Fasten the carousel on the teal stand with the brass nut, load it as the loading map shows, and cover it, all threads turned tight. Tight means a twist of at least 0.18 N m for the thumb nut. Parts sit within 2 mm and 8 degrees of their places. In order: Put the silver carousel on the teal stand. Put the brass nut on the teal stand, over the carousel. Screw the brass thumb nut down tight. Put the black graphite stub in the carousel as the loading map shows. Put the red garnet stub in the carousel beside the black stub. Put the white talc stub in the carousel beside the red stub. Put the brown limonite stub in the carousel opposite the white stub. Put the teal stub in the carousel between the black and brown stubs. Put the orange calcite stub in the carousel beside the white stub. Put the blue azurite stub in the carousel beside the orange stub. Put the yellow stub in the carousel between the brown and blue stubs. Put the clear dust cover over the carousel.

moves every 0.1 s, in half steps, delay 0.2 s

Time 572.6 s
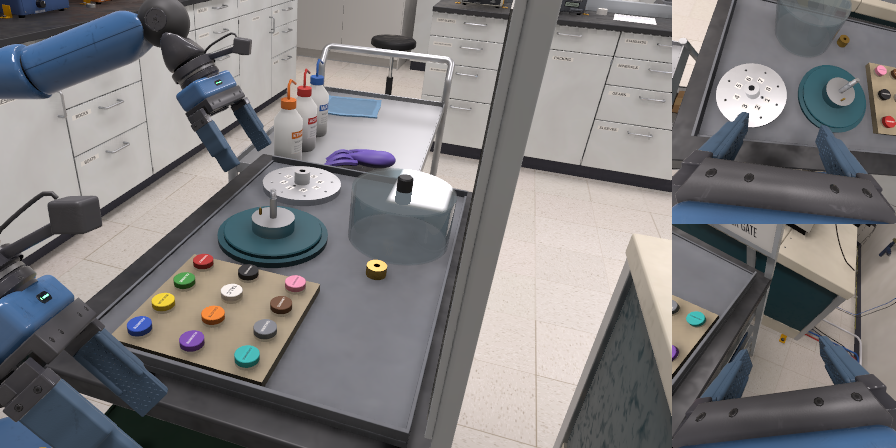C530 R469586318572567481515459410094e351562350 L469586449556579476464497407094e360561458

hold
R504492499
R508480501
R514472500
R520470499
R520480499
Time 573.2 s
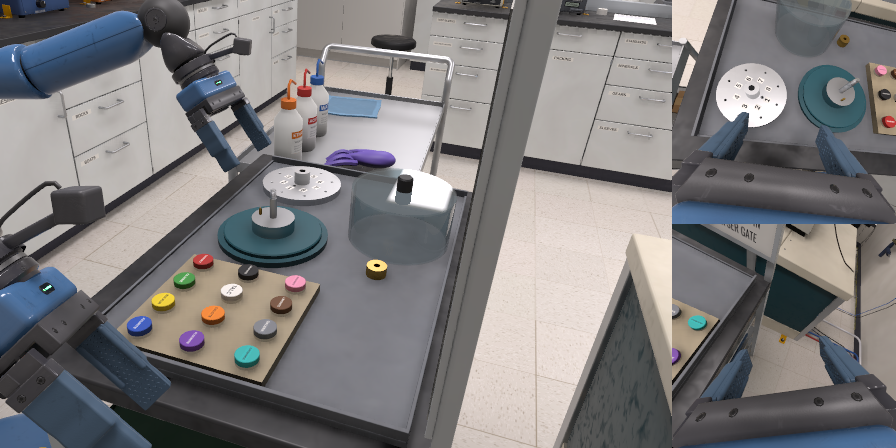C530 R470583318572567481515459410094e352562350 L469586449556579476464497407094e360561458

R514492500
R506498499
hold
R500498500
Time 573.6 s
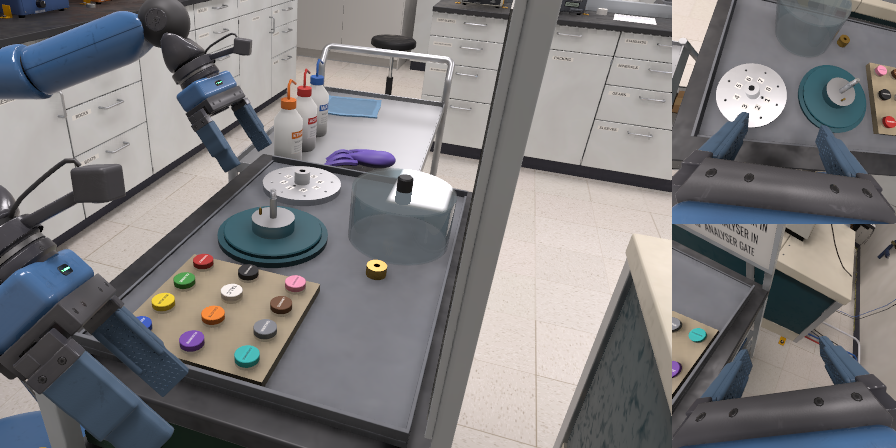C530 R473579317571567481515459410094e357561348 L470586449556579476464497407094e360561458

hold
hold
R500494500 L500494500
R500480500e500482500 L500480500e500482500
R500464500e500464500 L500464500e500464500
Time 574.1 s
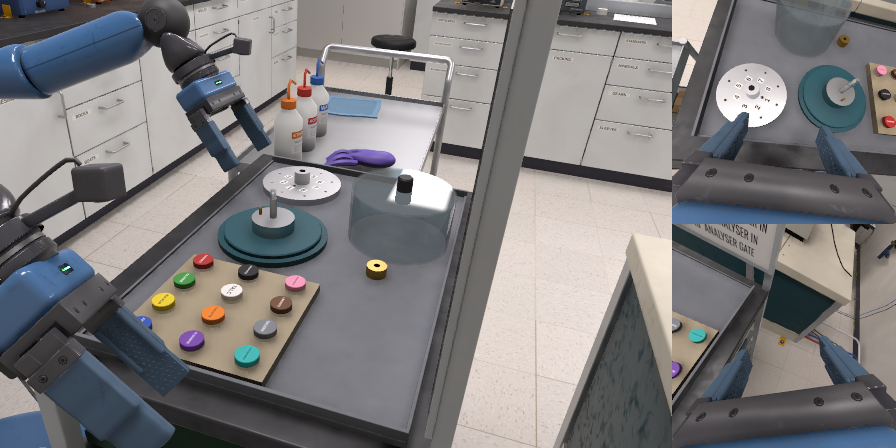C530 R474579317572567481515459410094e357561348 L469586449556579476464497407094e360561458

R500454500e500456500 L500452500e500456500
R498452500e502458500 L498452500e502458500
R498454500e500458500 L498454500e500458500
R500466500e498458500 L500466500e498458500
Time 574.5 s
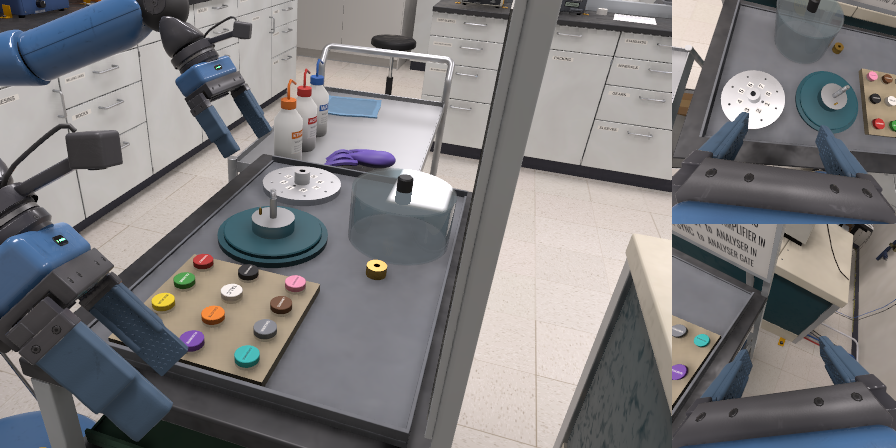C530 R474572317572567481515459410094e358555348 L470579449556579476464497407094e360555458

R500484500e496472501 L500484500e496472501
hold
hold
hold
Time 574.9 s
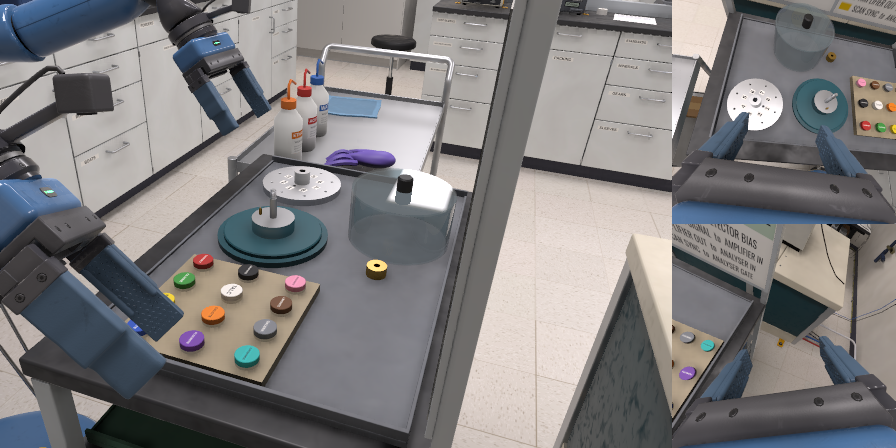C530 R474565317572567481515459410094e357547348 L469572449556579476464497407094e360547458

hold
hold
B503505500
B509515499
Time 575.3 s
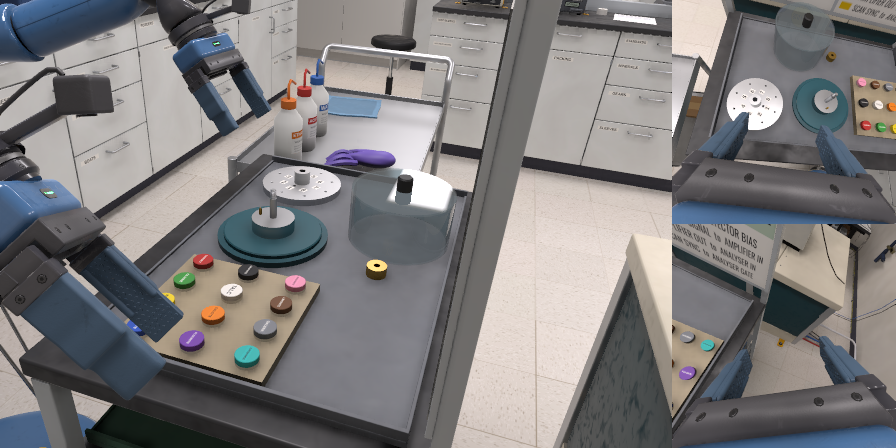C530 R474565317572567481515459410094e357547348 L469572449556579476464497407094e360547458

B516527498
B523538498
B528546498
B531551498
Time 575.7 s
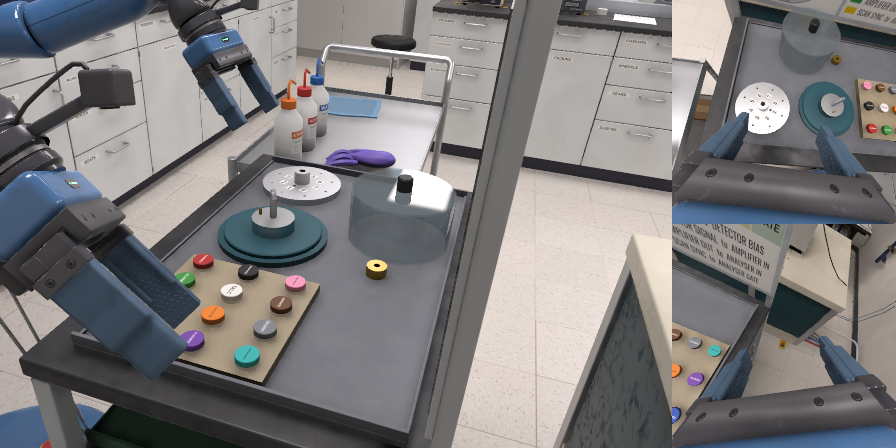C530 R477565323572567482515459410094e361547354 L474571455556579476464498407094e363547464

B530551498
B529548498
B525541498
B520533498
